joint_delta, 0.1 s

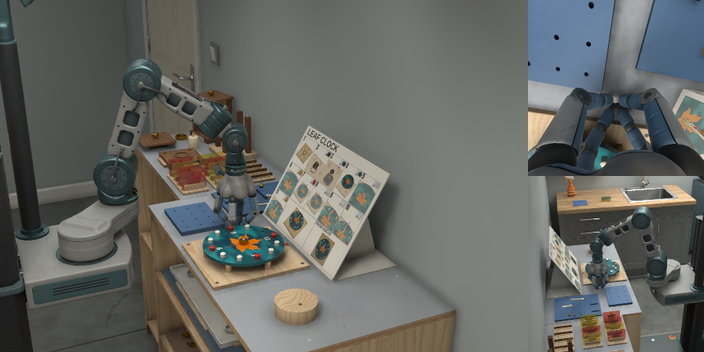R joints -46 65 12 120 0 48 14, 485 14 9, 0 0 -100, 84 -55 0, 18, tips 0 -20 157, 19 0 156, 0 17 155, -17 0 155. Torso joints 583. Base. Camera -140 -1639 871, 37 85 -38, 92 -39 0

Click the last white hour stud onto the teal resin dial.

R501499495498500507500498t500502499i496500498m500500501r500500501 B500500500
